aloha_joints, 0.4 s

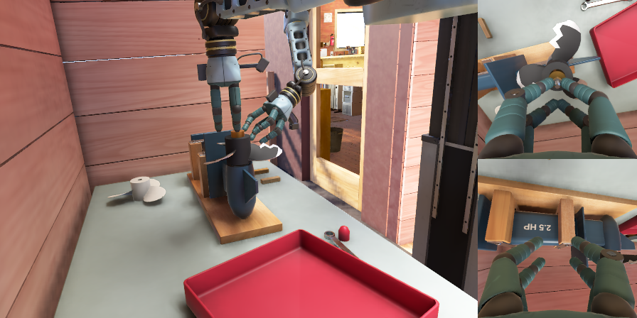R joints 34 89 -110 128 -63 -46 38, 319 -308 161, 80 17 -57, -21 98 0, 40, tips 19 -28 131, 19 28 131, -19 28 131, -19 -28 131. L joints 67 -7 -81 65 64 -90 -32, 444 -108 234, -1 0 -100, 22 98 0, 7, tips 19 12 131, 19 -12 131, -19 -5 128, -19 7 129. Torso joints 839. Base. Camera 605 536 355, -26 -92 -29, -96 29 -7
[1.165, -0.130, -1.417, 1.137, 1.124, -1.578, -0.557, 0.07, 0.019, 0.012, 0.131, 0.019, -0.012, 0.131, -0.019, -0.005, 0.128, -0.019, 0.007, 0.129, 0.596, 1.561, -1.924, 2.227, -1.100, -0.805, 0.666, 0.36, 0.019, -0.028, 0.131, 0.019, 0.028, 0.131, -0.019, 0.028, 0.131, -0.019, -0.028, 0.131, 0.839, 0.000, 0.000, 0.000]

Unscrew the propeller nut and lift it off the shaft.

[1.074, -0.063, -1.322, 1.259, 1.015, -1.658, 0.514, 0.00, 0.019, 0.000, 0.126, 0.019, 0.002, 0.125, -0.019, 0.004, 0.123, -0.019, -0.003, 0.124, 0.596, 1.563, -1.924, 2.229, -1.101, -0.804, 0.668, 0.36, 0.019, -0.028, 0.130, 0.019, 0.028, 0.131, -0.019, 0.028, 0.131, -0.019, -0.028, 0.131, 0.838, 0.000, 0.000, 0.000]
